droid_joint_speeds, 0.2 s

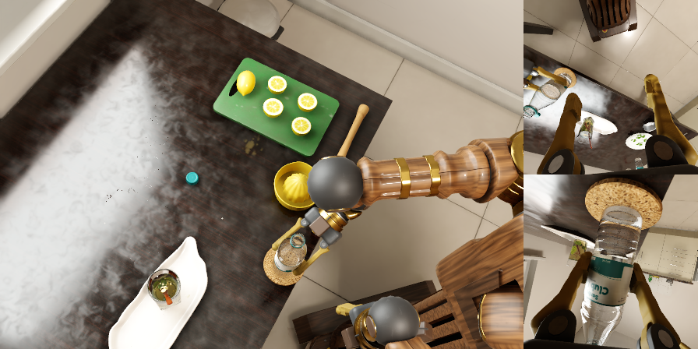R joints 92 9 -17 122 -37 96 -3, 391 -279 84, 80 36 -48, -40 92 1, 57. L joints 110 2 73 102 106 71 -86, 360 -61 264, 0 0 -100, 0 100 0, 100. Torso joints 458. Camera 643 -19 1222, -20 -37 -91, -96 27 10

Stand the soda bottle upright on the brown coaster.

[-0.01, 0.00, 0.01, -0.02, 0.00, 0.00, 0.00, 0.47, 0.00, 0.00, 0.00, 0.00, 0.00, 0.00, 0.00, 0.00, 0.000]
